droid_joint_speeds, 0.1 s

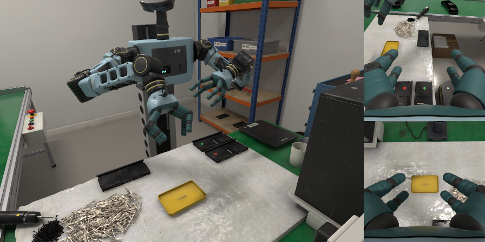R joints 69 51 -56 95 -126 75 -53, 645 -279 206, 64 0 -76, 0 -100 0, 60, tips 19 -38 120, 19 38 120, -19 38 120, -19 -38 120. L joints 51 23 -40 99 93 -72 56, 473 -59 235, -3 -88 -47, -100 1 5, 92, tips 19 54 131, 19 -54 131, -19 -54 131, -19 54 131. Torso joints 612. Camera 1089 -515 493, -78 46 -43, 52 85 -4

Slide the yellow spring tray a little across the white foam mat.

[-0.07, 0.00, 0.03, 0.02, -0.05, -0.02, 0.01, 0.46, 0.000, 0.000, 0.000, 0.000, 0.000, 0.000, 0.000, 0.000, 0.000, 0.000, 0.000, 0.000, -0.06, 0.01, 0.00, 0.01, -0.02, 0.02, -0.05, 0.18, 0.000, 0.000, 0.000, 0.000, 0.000, 0.000, 0.000, 0.000, 0.000, 0.000, 0.000, 0.000, -0.084]
